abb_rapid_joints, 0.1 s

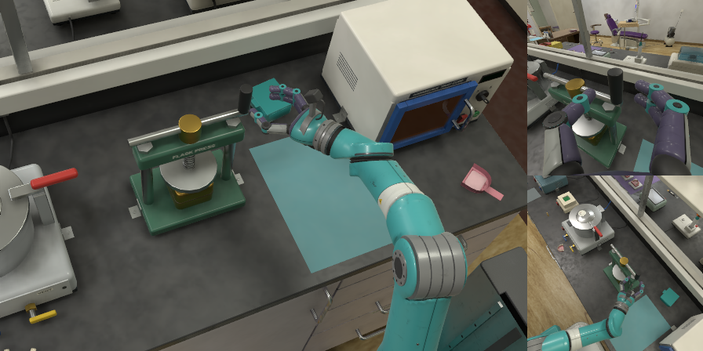R joints 106 16 104 93 54 -47, 69 -539 1210, 47 -87 -17, -88 -48 0, 46, tips 0 -31 122, 10 30 123, -10 30 123. Torso joints 566. Camera 476 98 2157, -30 -44 -84, -91 40 12
MoveAbsJ [105.9,16.1,104.5,92.6,53.9,-47.3], vmax, fine, tool0;
g_MoveTo 46.4;
Set_thumb [0.0,-30.7,122.4];
Set_index [9.7,30.1,123.0];
Set_middle [-9.7,30.2,123.0];
Set_torso [565.8];

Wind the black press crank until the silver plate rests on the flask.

MoveAbsJ [101.8,21.7,98.1,96.4,49.6,-46.7], vmax, fine, tool0;
g_MoveTo 37.4;
Set_thumb [0.0,-25.7,122.4];
Set_index [9.7,25.1,123.0];
Set_middle [-9.7,25.2,123.0];
